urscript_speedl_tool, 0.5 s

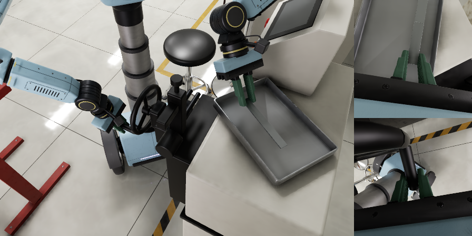R -202 780 534, 31 94 12, -46 25 -85, 18. L 174 543 455, 29 78 -55, -89 0 -45, 19. Camera 964, -1 81 59, 100 2 0

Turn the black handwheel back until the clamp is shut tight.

speedl(in_tool([0.000, 0.000, 0.000, 0.00, 0.00, 0.00]), a=5) # right
rq_move(227) # right
speedl(in_tool([-0.041, -0.001, 0.058, 0.00, 0.00, -0.01]), a=5) # left
rq_move(255) # left
